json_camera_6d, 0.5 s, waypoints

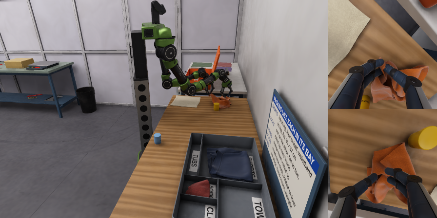R 575 -125 1958, 8 89 44, -99 13 -7, 17, tips 0 -19 146, 12 14 146, -12 17 147. L 452 -161 2092, 13 89 45, 93 -26 25, 0, tips 0 11 145, 12 -5 147, -12 -5 147. Base. Camera 849, -5 -90 -42
{"right": {"position": [0.575, -0.125, 1.958], "rotation": [0.124, 0.431, -0.894, -0.989, 0.129, -0.075], "gripper": 0.017, "thumb": [0.000, -0.019, 0.146], "index": [0.012, 0.014, 0.146], "middle": [-0.012, 0.017, 0.147]}, "left": {"position": [0.452, -0.161, 2.092], "rotation": [-0.334, -0.385, 0.860, 0.934, -0.261, 0.245], "gripper": 0.000, "thumb": [0.000, 0.011, 0.145], "index": [0.012, -0.005, 0.147], "middle": [-0.012, -0.005, 0.147]}, "base": [0.000, 0.000, 0.000]}

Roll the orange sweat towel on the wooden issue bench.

{"right": {"position": [0.569, -0.112, 1.956], "rotation": [-0.182, 0.448, -0.875, -0.977, -0.184, 0.108], "gripper": 0.042, "thumb": [0.000, -0.030, 0.146], "index": [0.012, 0.029, 0.147], "middle": [-0.012, 0.029, 0.147]}, "left": {"position": [0.452, -0.161, 2.092], "rotation": [-0.334, -0.385, 0.860, 0.933, -0.262, 0.246], "gripper": 0.000, "thumb": [0.000, -0.015, 0.131], "index": [0.012, 0.016, 0.136], "middle": [-0.012, 0.016, 0.135]}, "base": [0.000, 0.000, 0.000]}
